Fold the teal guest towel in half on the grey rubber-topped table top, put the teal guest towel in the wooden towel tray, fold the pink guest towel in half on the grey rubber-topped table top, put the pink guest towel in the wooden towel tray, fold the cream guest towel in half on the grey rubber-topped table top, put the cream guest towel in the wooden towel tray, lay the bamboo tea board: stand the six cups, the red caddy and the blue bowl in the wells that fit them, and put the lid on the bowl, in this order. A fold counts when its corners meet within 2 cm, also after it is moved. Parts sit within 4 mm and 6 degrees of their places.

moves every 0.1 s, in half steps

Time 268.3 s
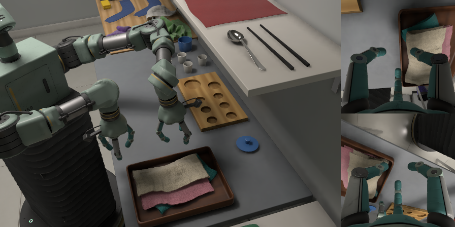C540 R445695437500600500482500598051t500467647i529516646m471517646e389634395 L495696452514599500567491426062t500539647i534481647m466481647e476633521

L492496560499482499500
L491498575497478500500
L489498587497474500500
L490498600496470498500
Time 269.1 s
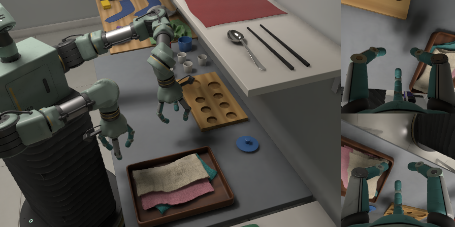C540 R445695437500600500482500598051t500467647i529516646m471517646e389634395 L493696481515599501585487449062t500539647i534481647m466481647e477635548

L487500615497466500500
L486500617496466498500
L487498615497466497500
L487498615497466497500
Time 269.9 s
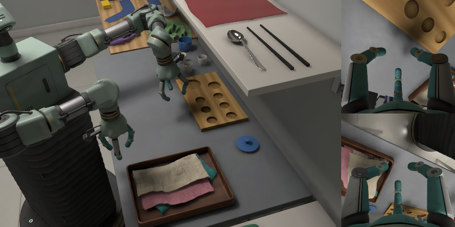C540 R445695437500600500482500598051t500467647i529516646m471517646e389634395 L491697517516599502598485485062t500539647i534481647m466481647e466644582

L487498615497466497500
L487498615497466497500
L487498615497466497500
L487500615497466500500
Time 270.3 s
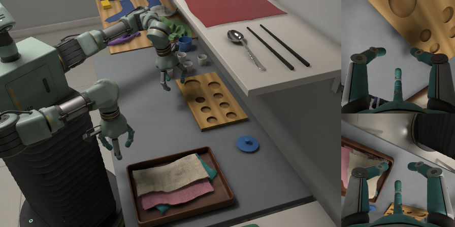C540 R445695437500600500482500598051t500467647i529516646m471517646e388634395 L489697536517599503599483503062t500539647i534481647m466481647e456652596

L487500615497466500500
L486502614497466500500
L486504614497468497500
L483508614499470499500
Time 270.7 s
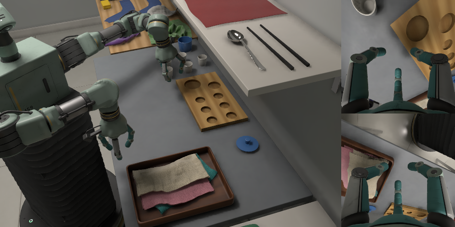C540 R445695437500600500482500598051t500467647i529516646m471517646e388634395 L488698554516599504596483521062t500539647i534481647m466481647e445661607

L482510612499472499500e423532546
L481514608500474500500e424516543
L480514601501476499500e421502543
L480516589501480499500e428494537
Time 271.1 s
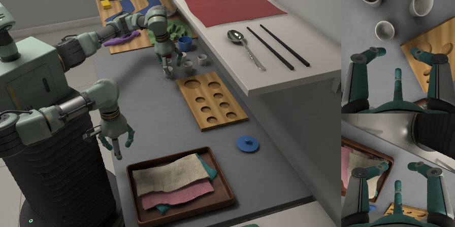C540 R445695437500600500482500598051t500467647i529516646m471517646e389634395 L486700570516599506592483535062t500539647i534481647m466481647e432665614

L484514578501484499500e440490529
L486512563500488500500e449488524
L490510549500492500500
L492506536500494500500
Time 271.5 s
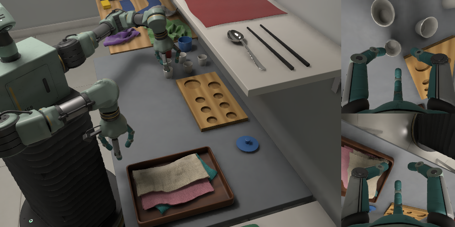C540 R445695437500600500482500598051t500467647i529516646m471517646e388634395 L484703580515599507590483541062t500539647i534481647m466481647e423664619

L491504526
L493502517
L494500508501498499500
L497498503
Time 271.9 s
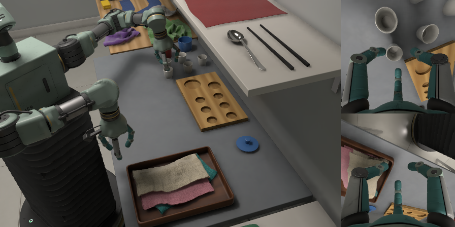C540 R445695437500600500482500598051t500467647i529516646m471517646e388634395 L484703583516599507589483542062t500539647i534481647m466481647e420664620

hold
L497496500500500500500
hold
hold
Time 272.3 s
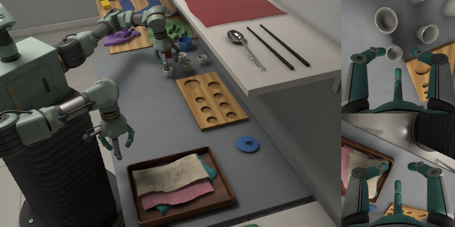C540 R445695437500600500482500598051t500467647i529516646m471517646e388634395 L484703583516598507589483542062t500539647i534481647m466481647e420664620

L496502501
L494508500
L492516499
L492522499
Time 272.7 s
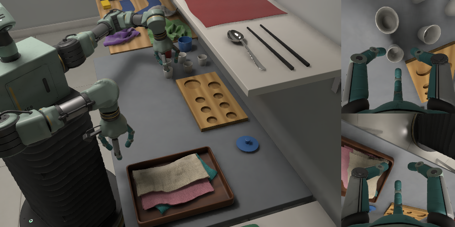C540 R445695437500600500482500598051t500467647i529516646m471517646e388634395 L483705583515599507589483542062t500539647i534481647m466481647e420664620

L490526501
L492530499
L494530500
L494530500
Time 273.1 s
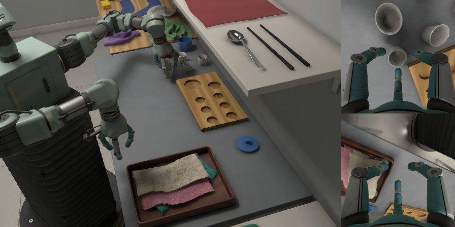C540 R445695437500600500482500598051t500467647i529516646m471517646e388634395 L482710583516599507589483542062t500539647i534481647m466481647e418666621

L497526500
L497520500
hold
hold
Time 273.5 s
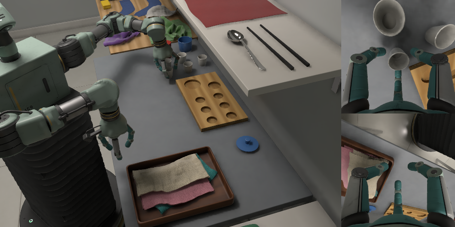C540 R445695437500600500482500598051t500467647i529516646m471517646e388634395 L482714583515599507589483542062t500539647i534481647m466481647e418667621

hold
L497498500
hold
hold
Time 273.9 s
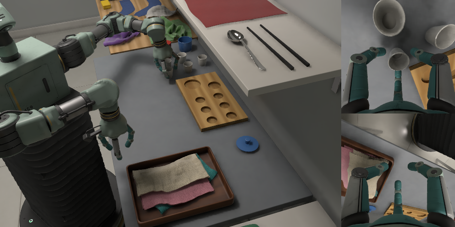C540 R445695437500600500482500598051t500467647i529516646m471517646e388634395 L482714583516599507589483542062t500539647i534481647m466481647e417667621

Lt500494500i496502500m504502500
hold
Lt500494500i496502500m504502500
Lt500494500i496502500m504502500
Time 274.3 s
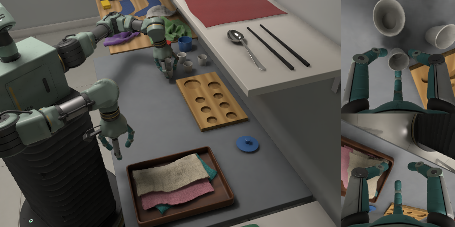C540 R445695437500600500482500598051t500467647i529516646m471517646e388634395 L482714583516599507589483542053t500533647i530482646m470483647e417667621

Lt500494500i496502500m504502500
Lt500494500i496503500m504502500
Lt500494500i496503500m504503500
Lt500494500i496503500m504503500
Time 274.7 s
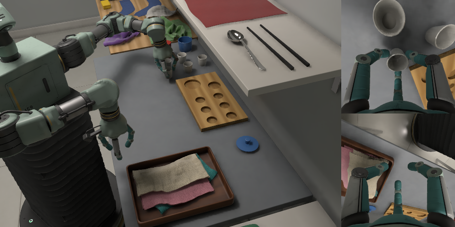C540 R445695437500600500482500598051t500467647i529516646m471517646e388634395 L482714583516599507589483542041t500526647i526485647m474485647e417667621

Lt500494500i496502500m504503500
Lt500497499i497501499m503501499
Lt500492496i491505496m509505496
Lt500488494i485509493m515509493
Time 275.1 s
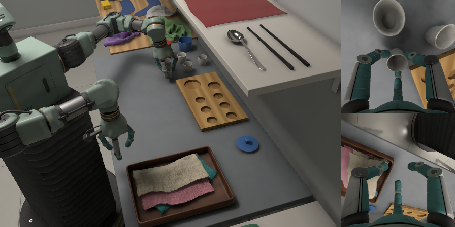C540 R445695437500600500482500598051t500467647i529516646m471517646e388634395 L482714583515599507589483542038t500524647i524486646m476485646e417667621

Lt500486494i483510492m517510492
Lt500487495i484510493m516510493
hold
Lt500488495
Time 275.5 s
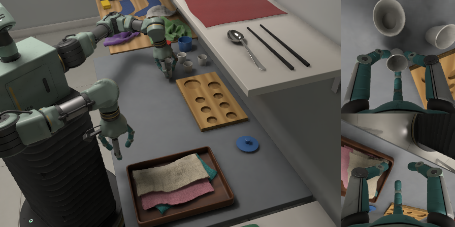C540 R445695437500600500482500598051t500467647i529516646m471517646e388634395 L482714583515599507589483542037t500524646i524486646m476486646e417667621

hold
hold
L497490500e506504498
L499480499
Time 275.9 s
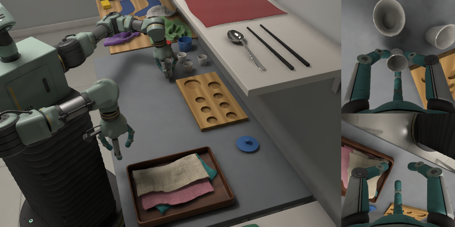C540 R445695437500600500482500598051t500467647i529516646m471517646e388634395 L482714583515599507589483542037t500524646i524486646m476486646e417667621

L497468497
L500458494
L505450488
L514446477500502500500
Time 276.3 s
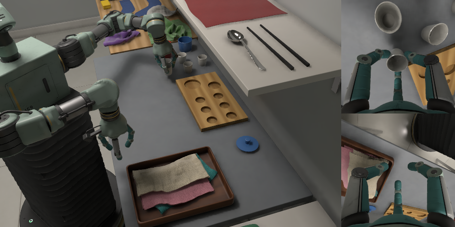C540 R445695437500600500482500598051t500467647i529516646m471517646e388634395 L483708582516598507589483542037t500524646i524486646m476486646e419666620

L531454459499506501500
L545464442500508503500
L558478427500512503500e590484460
L567486419500514503500
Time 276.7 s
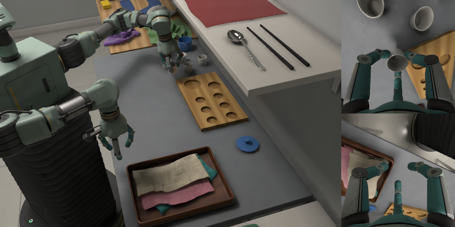C540 R445695437500600500482500598051t500467647i529516646m471517646e388634395 L490703573514599506591484538037t500524646i524486646m476486646e429662617

L573492414500514503500
L575494413499514501500
L575494410499514501500
L575494410499514501500
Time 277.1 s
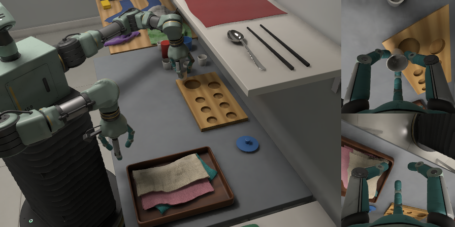C540 R445695437500600500482500598051t500467647i529516646m471517646e389634395 L502702560513599505594486531037t500524646i524486646m476486646e444658608

L575494410500514503500
L575496410500514503500
L575496410498516504500
L575496410499516501500
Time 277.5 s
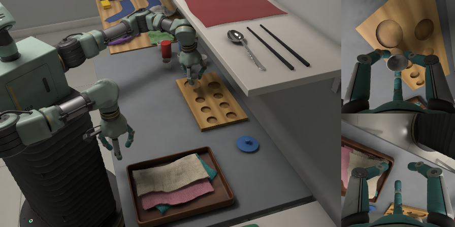C540 R445695437500600500482500598051t500467647i529516646m471517646e388634394 L514702545511599504597488523037t500524646i524486646m476486646e457653595

L575494410497516503500
L574494411499514501500
L574494411499514501500
L574494411499514501500
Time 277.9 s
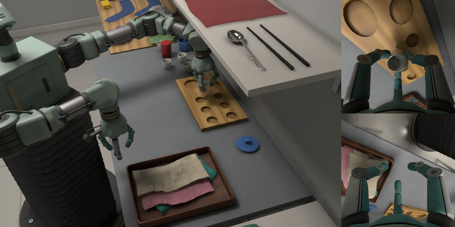C540 R445695437500600500482500598051t500467647i529516646m471517646e388634394 L525702531510600502598490516037t500524646i524486646m476486646e468651581

L575496410499514501500
L575496410499514501500
L574498411499514501500i483508493
L569500412500514500500
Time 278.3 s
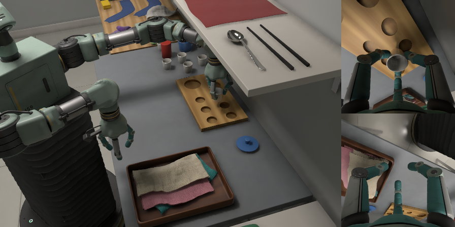C540 R445695437500600500482500598051t500467647i529516646m471517646e388634395 L537702517508600501599492508037t500524646i524486646m476486646e476649562

L565500419500512500500
L557500426500510500500
L546500441500508497500
L537500451500506497500
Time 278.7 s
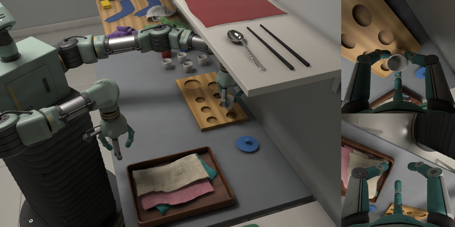C540 R445695437500600500482500598051t500467647i529516646m471517646e388634395 L547703505508600500600492502037t500524646i524486646m476486646e480648542

L525500465500506497500
L517498474
hold
hold
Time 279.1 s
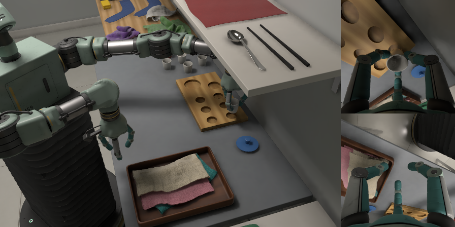C540 R445695437500600500482500598051t500467647i529516646m471517646e389634395 L550703501508600500600492500037t500524646i524486646m476486646e480648530

L496496498i484510493
hold
hold
hold
